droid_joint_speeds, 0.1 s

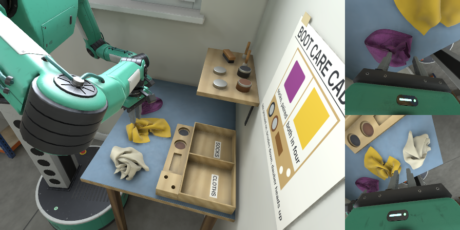R joints 77 38 -110 122 -114 73 120, 410 -135 195, 0 -1 -100, -50 -86 1, 22. L joints 1 21 -35 114 18 -102 -14, 378 151 71, 0 1 -100, -82 -57 0, 60. Torso joints 840. Base. Camera 547 -704 731, 1 75 -66, 100 5 7

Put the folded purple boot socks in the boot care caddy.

[0.00, 0.00, 0.00, 0.00, 0.00, 0.00, -0.01, 0.80, 0.00, -0.02, -0.05, -0.22, -0.05, 0.16, -0.03, 0.45, 0.000, 0.000, 0.000, 0.00]
